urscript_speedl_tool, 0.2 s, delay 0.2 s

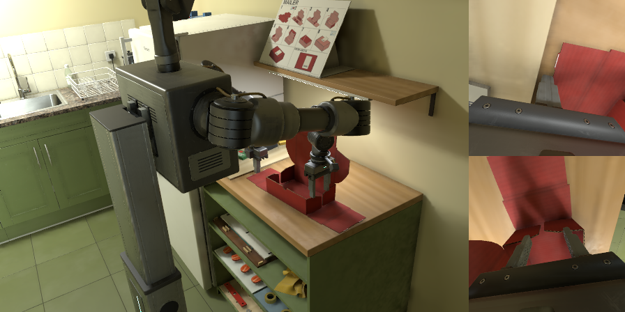R 245 763 1241, -1 100 -1, -81 -1 -58, 61. L 31 831 1562, 0 100 0, 57 0 -82, 0. Base. Camera 843, -4 43 90, 100 8 0

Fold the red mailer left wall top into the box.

speedl(in_tool([0.000, 0.000, 0.000, 0.00, 0.00, 0.00]), a=5) # right
rq_move(111) # right
speedl(in_tool([-0.003, 0.008, -0.051, 0.00, 0.00, 0.00]), a=5) # left
rq_move(255) # left
set_base([0.000, 0.000, 0.00])
